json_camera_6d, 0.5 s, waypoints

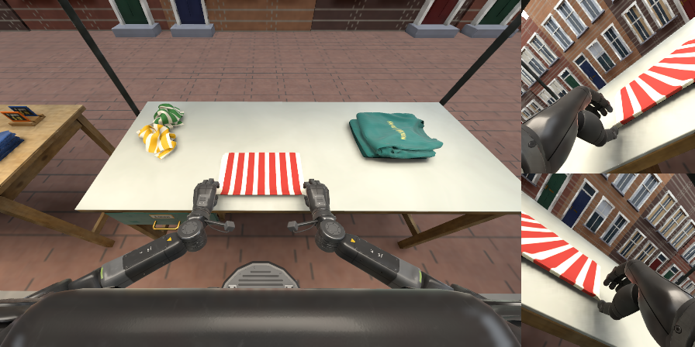R 184 77 696, 0 1 100, 1 -100 1, 30, tips 15 24 124, 21 69 125, 4 70 125, -12 70 122, -27 72 110. L -178 75 696, 0 1 100, -1 100 -1, 30, tips 15 -24 124, 21 -69 125, 4 -70 125, -13 -70 122, -28 -72 109. Base. Head 0 54. Camera 1447, 0 -58 -81
{"right": {"position": [0.184, 0.077, 0.696], "rotation": [-1.000, -0.006, 0.004, 0.006, -1.000, 0.007], "gripper": 0.030, "thumb": [0.015, 0.024, 0.124], "index": [0.021, 0.069, 0.125], "middle": [0.004, 0.070, 0.125], "ring": [-0.012, 0.070, 0.122], "little": [-0.027, 0.072, 0.110]}, "left": {"position": [-0.178, 0.075, 0.696], "rotation": [1.000, 0.005, -0.003, -0.005, 1.000, -0.006], "gripper": 0.030, "thumb": [0.015, -0.024, 0.124], "index": [0.021, -0.069, 0.125], "middle": [0.004, -0.070, 0.125], "ring": [-0.013, -0.070, 0.122], "little": [-0.028, -0.072, 0.109]}, "base": [0.000, 0.000, 0.000], "head": [0.001, 0.942]}

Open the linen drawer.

{"right": {"position": [0.249, 0.051, 0.631], "rotation": [-0.998, 0.047, -0.028, -0.051, -0.988, 0.144], "gripper": 0.031, "thumb": [0.015, 0.024, 0.124], "index": [0.021, 0.070, 0.126], "middle": [0.004, 0.070, 0.125], "ring": [-0.013, 0.069, 0.122], "little": [-0.027, 0.072, 0.110]}, "left": {"position": [-0.251, 0.051, 0.630], "rotation": [0.998, 0.053, -0.033, -0.057, 0.988, -0.147], "gripper": 0.031, "thumb": [0.015, -0.024, 0.124], "index": [0.021, -0.069, 0.125], "middle": [0.004, -0.070, 0.125], "ring": [-0.013, -0.070, 0.122], "little": [-0.027, -0.072, 0.109]}, "base": [0.000, 0.000, 0.000], "head": [-0.001, 0.941]}
